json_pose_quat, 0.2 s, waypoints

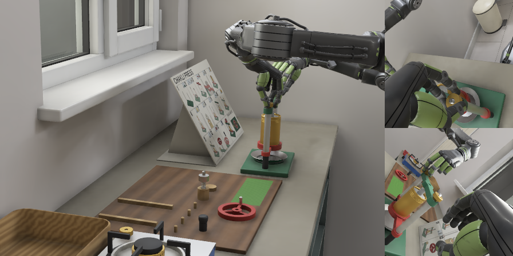R 555 -132 207, 11 59 -80, -15 80 58, 30, tips 15 25 124, 21 69 125, 4 70 125, -12 70 122, -28 72 109. L 460 130 215, 3 0 -100, 35 94 1, 7, tips 30 -35 122, 30 -63 126, 4 -52 123, -10 -43 56, -22 -41 51. Base. Camera -394 1657 588, 57 -78 -25, -80 -60 2
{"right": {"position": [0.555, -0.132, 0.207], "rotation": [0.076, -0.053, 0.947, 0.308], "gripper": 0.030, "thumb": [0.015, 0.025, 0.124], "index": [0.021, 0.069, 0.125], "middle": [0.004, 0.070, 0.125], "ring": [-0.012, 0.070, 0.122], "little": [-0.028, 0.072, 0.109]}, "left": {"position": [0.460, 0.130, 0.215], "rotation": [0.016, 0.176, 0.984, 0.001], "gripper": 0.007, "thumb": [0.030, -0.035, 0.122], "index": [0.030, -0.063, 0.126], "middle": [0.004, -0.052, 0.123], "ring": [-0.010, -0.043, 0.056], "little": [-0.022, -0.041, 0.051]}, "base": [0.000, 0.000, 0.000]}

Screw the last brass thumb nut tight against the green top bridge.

{"right": {"position": [0.553, -0.132, 0.208], "rotation": [0.077, -0.053, 0.947, 0.308], "index": [0.021, 0.070, 0.125]}, "left": {"position": [0.459, 0.129, 0.216], "rotation": [0.016, 0.155, 0.988, 0.000], "gripper": 0.000, "thumb": [0.013, -0.070, 0.103], "index": [0.021, -0.041, 0.118], "middle": [0.005, -0.043, 0.117], "ring": [-0.010, -0.044, 0.056], "little": [-0.021, -0.041, 0.051]}}
